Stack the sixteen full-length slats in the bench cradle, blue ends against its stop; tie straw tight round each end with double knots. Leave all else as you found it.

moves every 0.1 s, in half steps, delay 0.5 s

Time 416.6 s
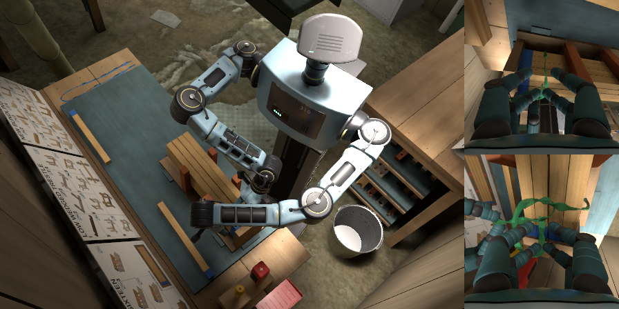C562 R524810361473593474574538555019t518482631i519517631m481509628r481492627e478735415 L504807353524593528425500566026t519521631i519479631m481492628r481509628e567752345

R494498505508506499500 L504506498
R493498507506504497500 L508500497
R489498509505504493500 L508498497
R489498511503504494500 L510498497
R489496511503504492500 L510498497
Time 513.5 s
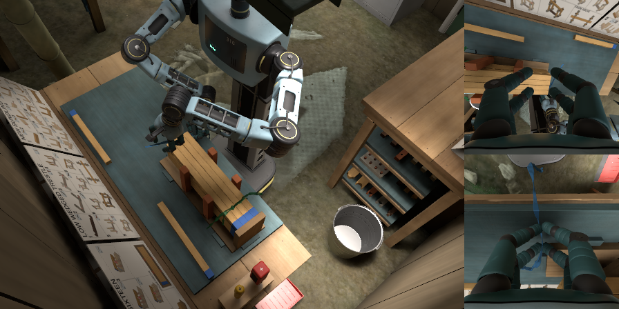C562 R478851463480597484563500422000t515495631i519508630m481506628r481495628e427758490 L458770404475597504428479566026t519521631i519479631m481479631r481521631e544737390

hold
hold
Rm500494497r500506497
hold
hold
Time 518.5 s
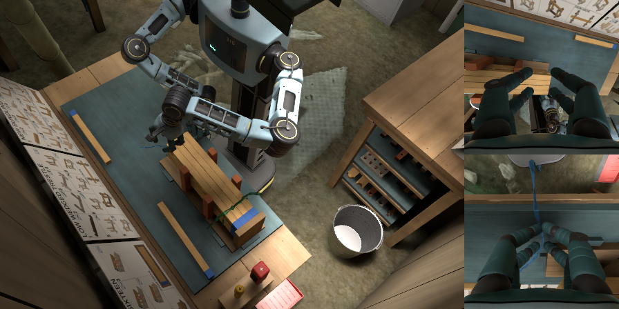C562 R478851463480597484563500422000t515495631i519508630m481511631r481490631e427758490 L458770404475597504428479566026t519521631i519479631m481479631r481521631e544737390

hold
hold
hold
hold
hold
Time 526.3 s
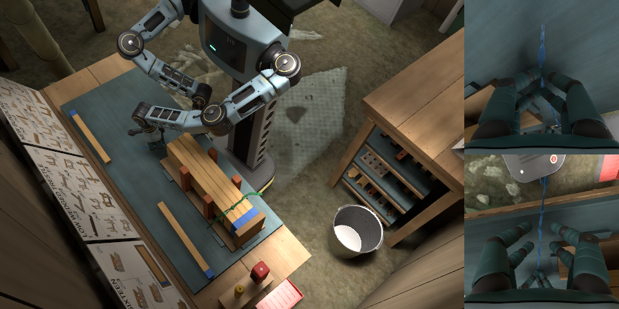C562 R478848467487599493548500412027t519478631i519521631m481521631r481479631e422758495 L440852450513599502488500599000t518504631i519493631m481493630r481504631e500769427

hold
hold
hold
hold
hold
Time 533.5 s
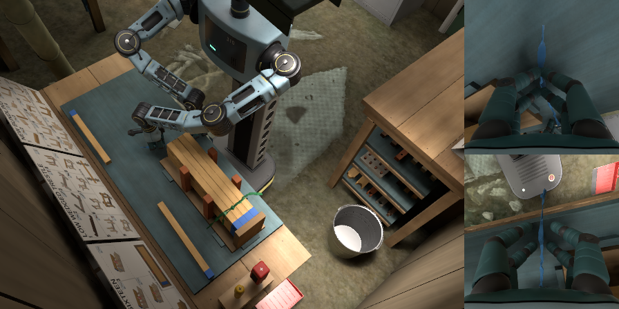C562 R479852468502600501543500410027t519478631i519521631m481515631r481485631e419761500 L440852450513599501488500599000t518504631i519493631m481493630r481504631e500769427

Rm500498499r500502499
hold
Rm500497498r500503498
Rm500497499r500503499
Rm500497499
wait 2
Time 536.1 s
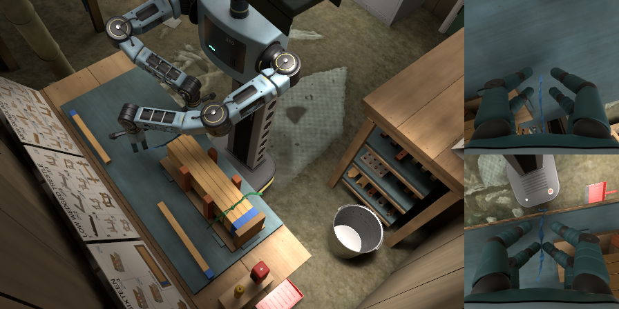C562 R481830469513599506548500412027t519478631i519521631m481509629r481491629e414751503 L422832440494599513461486591026t518521631i519479631m481479631r481521631e500761421

R514374497507494491500 L500482464511486513500
R512394497507494493500e504460500 L501486472509490509500
R510418497505496493500 L502490480507492507500
R508450499
hold
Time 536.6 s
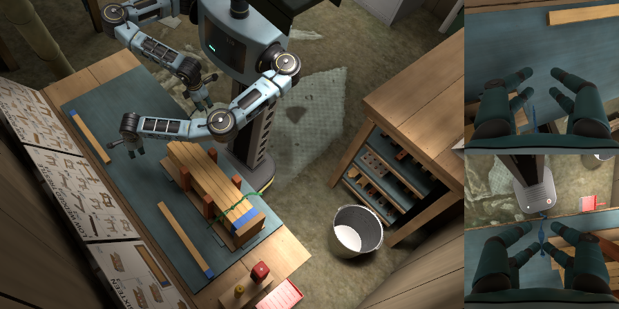C562 R485804470519598511552499414027t519479631i519521631m481509629r481491629e412740505 L419827431482596521452473583026t518521631i519479631m481479631r481521631e505761415

hold
hold
hold
hold
hold
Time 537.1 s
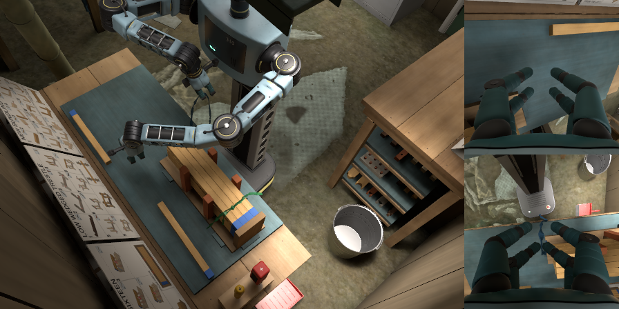C562 R487787469523596515554500416027t519479631i519521631m481509629r481491629e412733505 L419824426475594525448466578026t518521631i519479631m481479631r481521631e509761411

hold
hold
hold
hold
hold
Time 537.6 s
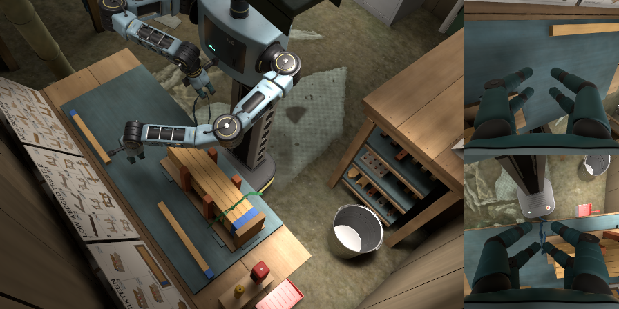C562 R487786469524596515554500416027t519479631i519521631m481509629r481491629e412732505 L419824426475594525448465578026t518521631i519479631m481479631r481521631e509761411

B501505508
B502514524
B503523537
B504524539
B503518528
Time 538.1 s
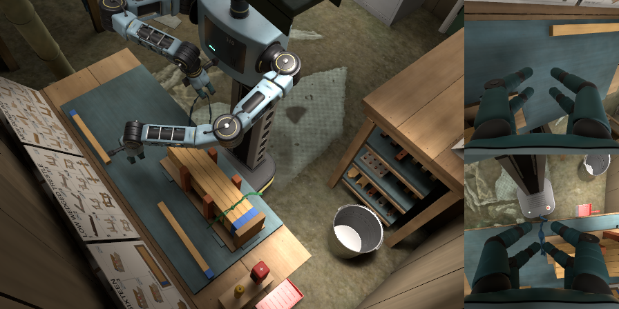C562 R487786469524596515554500416027t519479631i519521631m481509629r481491629e412732505 L419824426475594525448465578026t518521631i519479631m481479631r481521631e509761411

hold
hold
hold
hold
hold
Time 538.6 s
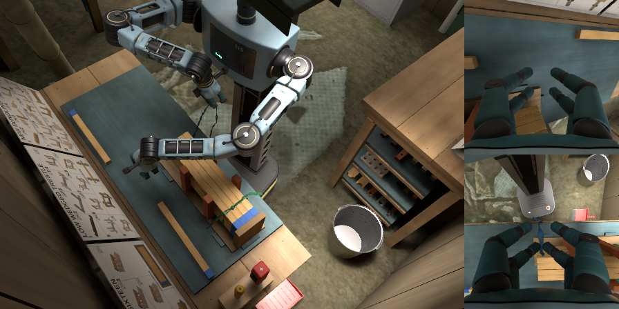C562 R498786457522596518562500422027t519479631i519521631m481509629r481491629e419732488 L435825408472593522440465572026t518521631i519479631m481479631r481521631e523762403

hold
hold
hold
hold
hold
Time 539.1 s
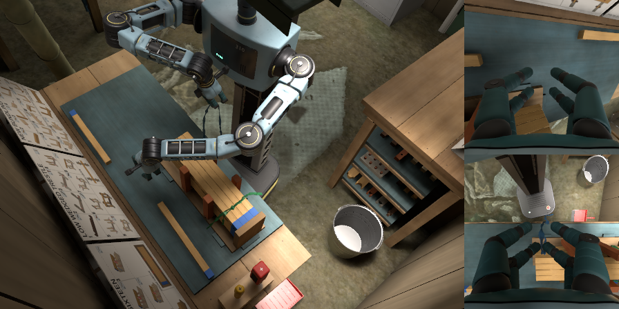C562 R497786459522596517563499422027t519479631i519521631m481509629r481491629e420732486 L434824409473594522440466572026t518521631i519479631m481479631r481521631e526761402

hold
hold
hold
hold
hold
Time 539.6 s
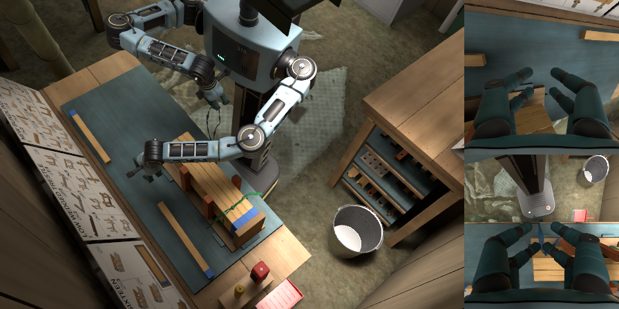C562 R498786458522596517563500422027t519479631i519521631m481509629r481491629e420732485 L435824407473594522440465572026t518521631i519479631m481479631r481521631e526761402

hold
hold
hold
hold
hold
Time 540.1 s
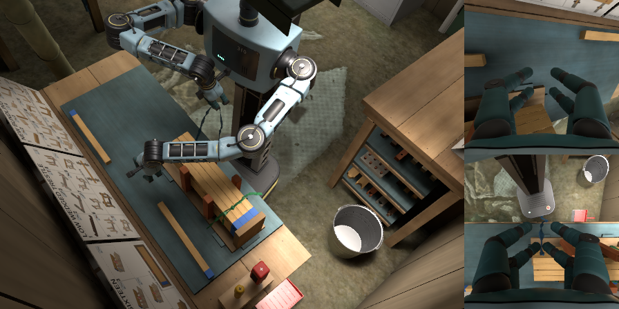C562 R498786457522596517563500422027t519479631i519521631m481509629r481491629e420732485 L435824407472594522440465572026t518521631i519479631m481479631r481521631e526761402

hold
hold
hold
hold
hold
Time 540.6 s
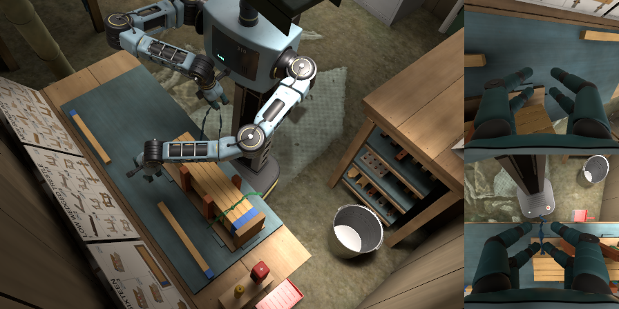C562 R498786457522596517563500422027t519479631i519521631m481509629r481491629e420732485 L435824407473594522440465572026t518521631i519479631m481479631r481521631e526761402

hold
hold
hold
hold
hold
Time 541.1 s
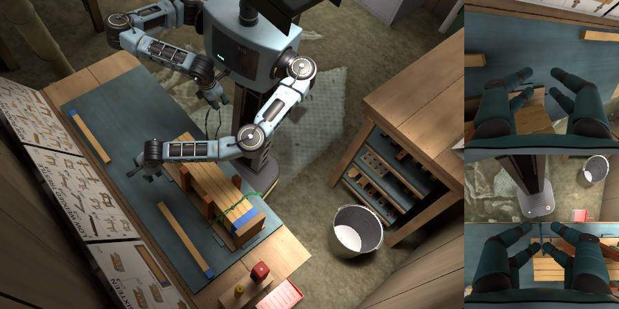C562 R498786458522596517563500422027t519479631i519521631m481509629r481491629e420732485 L435824407473594522440465572026t518521631i519479631m481479631r481521631e526761402

hold
hold
hold
hold
hold
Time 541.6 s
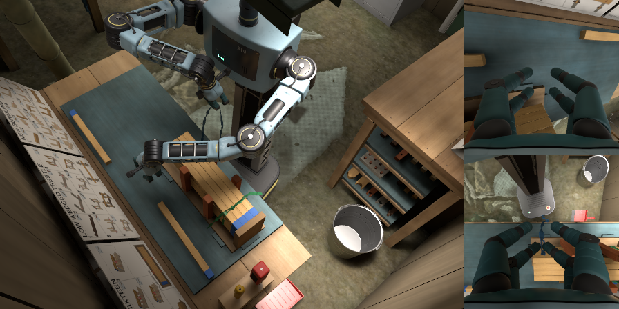C562 R498786458522596517563500422027t519479631i519521631m481509629r481491629e420732485 L435824407473594522440465572026t518521631i519479631m481479631r481521631e526761402

hold
hold
hold
hold
hold
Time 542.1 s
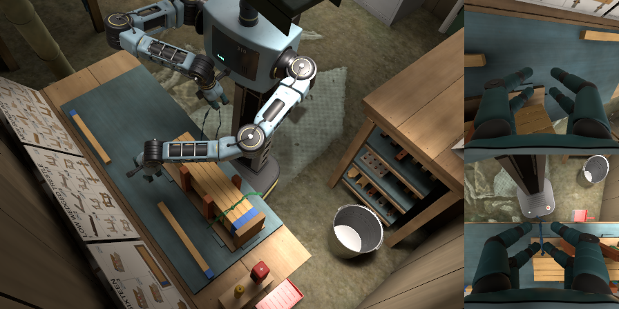C562 R498786458522596517563500422027t519479631i519521631m481509629r481491629e420732485 L435824407473594522440465572026t518521631i519479631m481479631r481521631e526761402

hold
hold
hold
hold
hold
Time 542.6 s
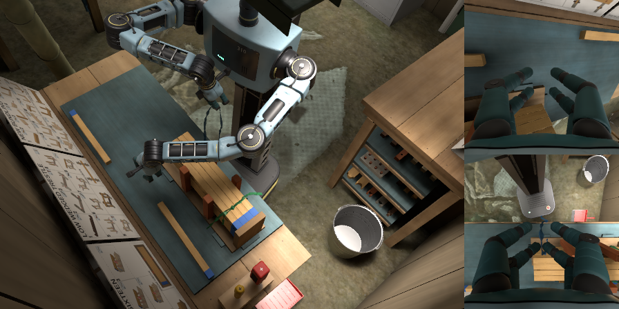C562 R498786458522596517563500422027t519479631i519521631m481509629r481491629e420732485 L435824407473594522440465572026t518521631i519479631m481479631r481521631e526761402

hold
hold
hold
hold
hold
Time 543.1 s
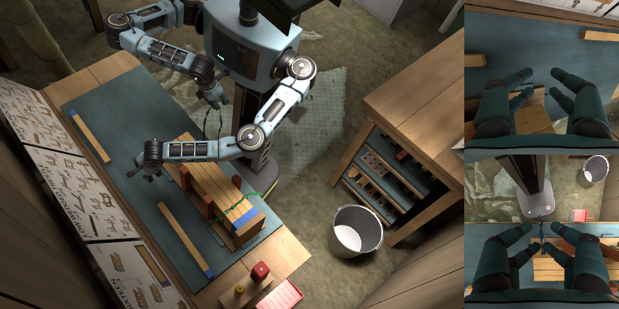C562 R498786458522596517563500422027t519479631i519521631m481509629r481491629e420732485 L435824407473594522440465572026t518521631i519479631m481479631r481521631e526761402

hold
hold
hold
hold
hold
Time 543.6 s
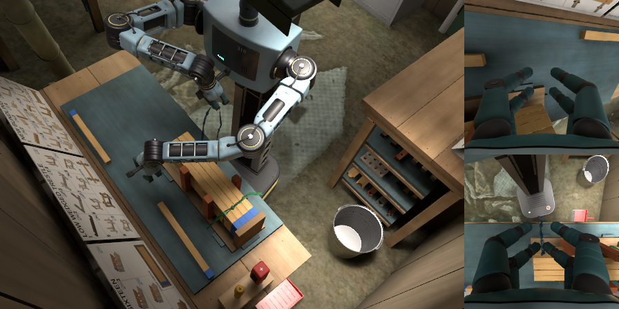C562 R498786458522596517563500422027t519479631i519521631m481509629r481491629e420732485 L435824407473594522440465572026t518521631i519479631m481479631r481521631e526761402

hold
hold
hold
hold
hold
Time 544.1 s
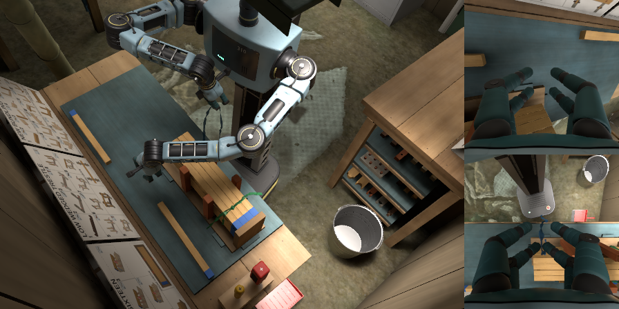C562 R498786458522596517563500422027t519479631i519521631m481509629r481491629e420732485 L435824407473594522440465572026t518521631i519479631m481479631r481521631e526761402

hold
hold
hold
hold
hold
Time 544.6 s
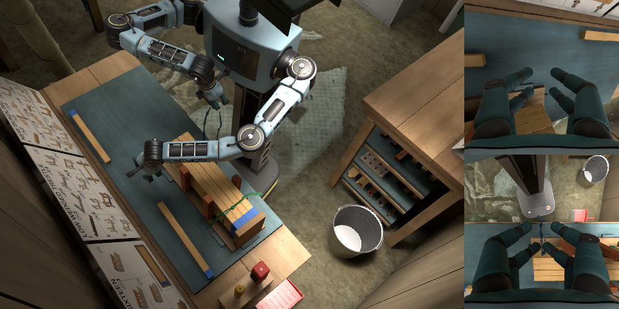C562 R498786458522596517563500422027t519479631i519521631m481509629r481491629e420732485 L435824407473594522440465572026t518521631i519479631m481479631r481521631e526761402

hold
hold
hold
hold
hold
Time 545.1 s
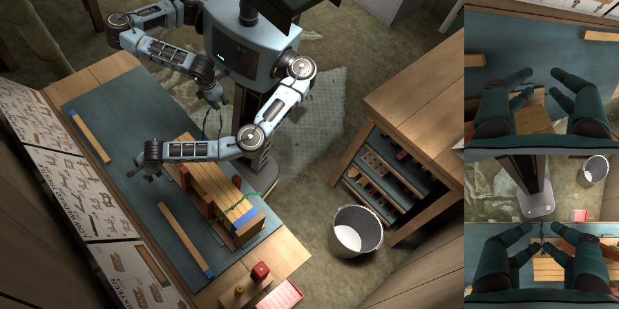C562 R498786458522596517563500422027t519479631i519521631m481509629r481491629e420732485 L435824407473594522440465572026t518521631i519479631m481479631r481521631e526761402

hold
hold
hold
hold
hold
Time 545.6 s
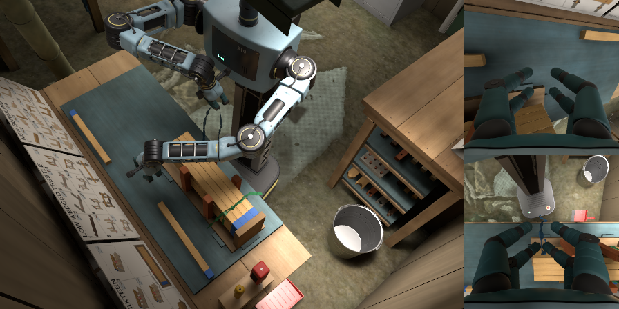C562 R498786458522596517563500422027t519479631i519521631m481509629r481491629e420732485 L435824407473594522440465572026t518521631i519479631m481479631r481521631e526761402

hold
hold
hold
hold
hold
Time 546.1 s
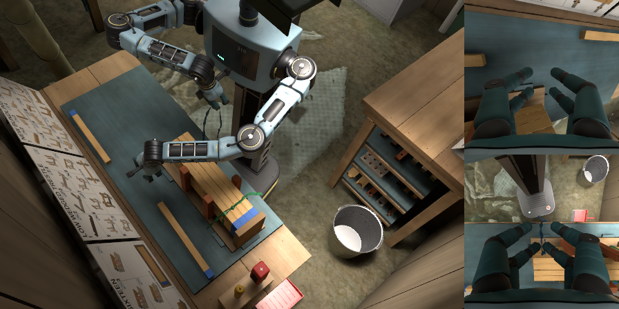C562 R498786458522596517563500422027t519479631i519521631m481509629r481491629e420732485 L435824407473594522440465572026t518521631i519479631m481479631r481521631e526761402

hold
hold
hold
hold
hold
